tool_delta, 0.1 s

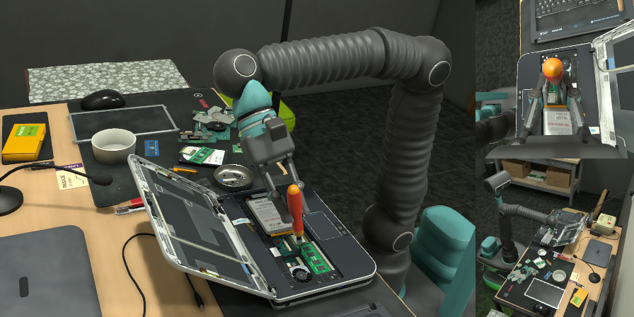R 124 464 600, 43 71 -56, -90 26 -36, 16. Camera 575, 4 53 85, 100 -8 0

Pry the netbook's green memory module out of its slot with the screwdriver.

R500497500499501499484
